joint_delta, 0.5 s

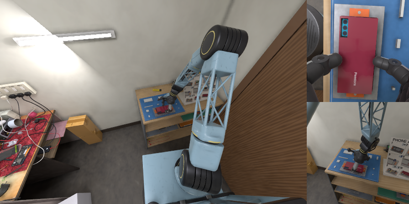R joints 21 39 14 116 18 34 -33, 619 0 49, -6 33 -94, 99 15 -1, 56, tips 0 -41 164, 30 114 166, 0 38 164, -30 114 166. Torso joints 523. Camera 18 193 852, 65 -9 -75, -13 -99 0

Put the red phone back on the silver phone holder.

R493502497499495498504485t500503499i500501500m500496499r500505496
